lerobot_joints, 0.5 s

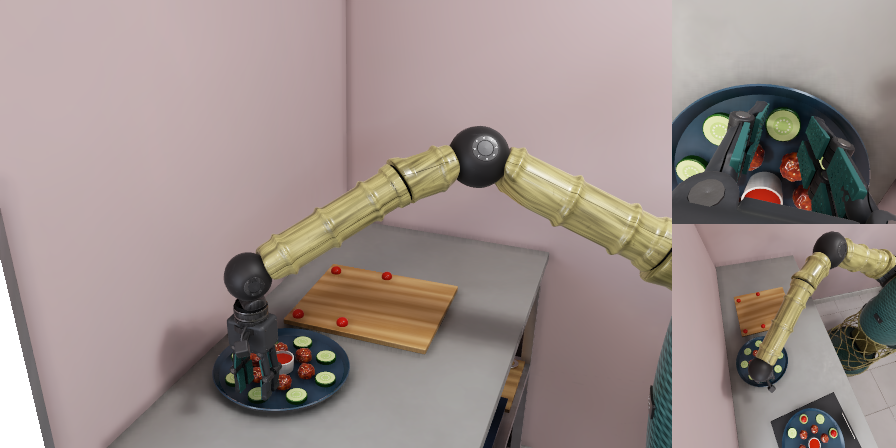R joints 118 0 41 65 -40 -66 -43, 896 79 844, -1 -1 -100, 99 -10 -1, 45. Torso joints 481. Base. Camera 383 1049 1659, 31 -86 -41, -94 -33 -1
{"j1.pos": 118.0, "j2.pos": -0.1, "j3.pos": 41.0, "j4.pos": 65.4, "j5.pos": -39.6, "j6.pos": -66.4, "j7.pos": -43.1, "grip.pos": 40, "t1.pos": 480.5, "forward.pos": 0.0, "left.pos": 0.0, "turn_left.pos": 0.0}

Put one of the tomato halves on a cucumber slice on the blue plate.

{"j1.pos": 121.7, "j2.pos": 6.0, "j3.pos": 37.2, "j4.pos": 68.6, "j5.pos": -37.9, "j6.pos": -66.4, "j7.pos": -33.6, "grip.pos": 40, "t1.pos": 480.6, "forward.pos": 0.0, "left.pos": 0.0, "turn_left.pos": 0.0}
